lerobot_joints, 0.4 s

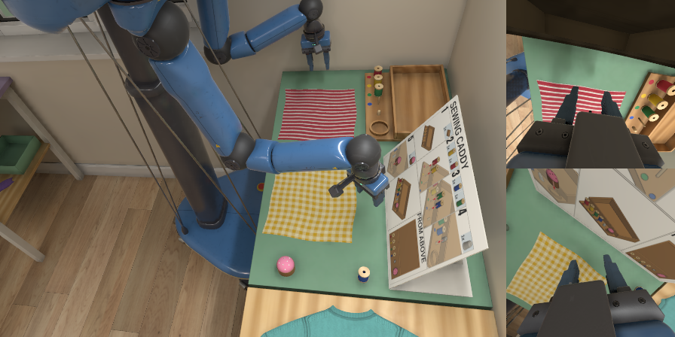R joints 10 9 101 10 -103 -53, 512 -251 102, 14 15 -98, 72 -70 0, 48. L joints 17 -14 125 2 -105 74, 348 289 91, 10 0 -99, 99 1 10, 45. Torso joints 693. Base. Camera 431 -854 1026, -21 58 -79, 98 15 -15
{"right_j1.pos": 9.9, "right_j2.pos": 9.4, "right_j3.pos": 100.9, "right_j4.pos": 10.3, "right_j5.pos": -103.5, "right_j6.pos": -52.8, "right_grip.pos": 51, "left_j1.pos": 16.7, "left_j2.pos": -14.3, "left_j3.pos": 124.8, "left_j4.pos": 1.8, "left_j5.pos": -104.9, "left_j6.pos": 74.1, "left_grip.pos": 48, "t1.pos": 693.0, "forward.pos": 0.0, "left.pos": 0.0, "turn_left.pos": 0.0}

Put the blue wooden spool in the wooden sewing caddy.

{"right_j1.pos": 22.6, "right_j2.pos": 13.0, "right_j3.pos": 95.5, "right_j4.pos": 9.9, "right_j5.pos": -104.7, "right_j6.pos": -65.7, "right_grip.pos": 51, "left_j1.pos": 16.7, "left_j2.pos": -14.4, "left_j3.pos": 124.9, "left_j4.pos": 1.7, "left_j5.pos": -104.9, "left_j6.pos": 74.1, "left_grip.pos": 48, "t1.pos": 693.0, "forward.pos": 0.1, "left.pos": 0.1, "turn_left.pos": 0.0}
